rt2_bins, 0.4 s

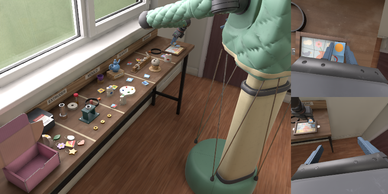R 659 -285 233, 74 34 -59, 56 -79 24, 110. L 826 73 51, 34 23 -91, 57 -82 1, 36. Base. Camera -1007 1116 927, 75 -33 -57, -38 -93 4

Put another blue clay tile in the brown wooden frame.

0 128 128 128 128 128 128 0 132 124 127 128 129 126 182 128 128 128
